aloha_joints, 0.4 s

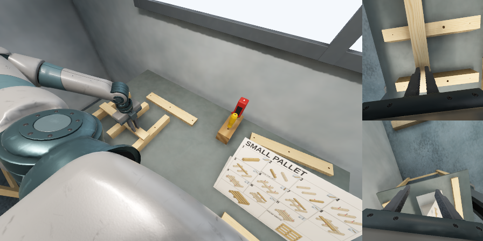R joints 109 90 -108 117 -89 91 -39, 423 -542 278, 0 0 -100, -91 41 0, 76. L joints 67 94 -106 131 62 -61 134, 294 500 83, 0 2 -100, 100 1 0, 15. Torso joints 774. Base. Head 37 54. Camera 111 44 729, 47 36 -81, 61 -80 0
[1.174, 1.648, -1.855, 2.284, 1.090, -1.068, 2.344, 0.11, 1.907, 1.562, -1.884, 2.040, -1.561, 1.585, -0.677, 0.60, 0.774, 0.000, 0.000, 0.000, 0.650, 0.939]

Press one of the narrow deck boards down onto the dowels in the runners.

[1.141, 1.613, -1.881, 2.243, 1.056, -1.015, 2.363, 0.11, 1.906, 1.555, -1.885, 2.037, -1.559, 1.585, -0.673, 0.60, 0.773, 0.000, 0.000, 0.000, 0.650, 0.939]
